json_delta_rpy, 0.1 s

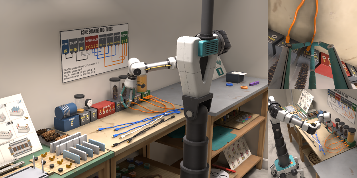R 671 -228 888, 25 -1 -97, 2 100 0, 1, tips 0 -14 199, 4 -1 200, -2 2 199. Base. Camera -891 1451 1634, 64 -72 -26, -75 -66 0

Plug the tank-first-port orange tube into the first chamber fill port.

{"arm": {"position": {"x": 2.8, "y": 0.1, "z": 0.5}, "grip": 0.29}}
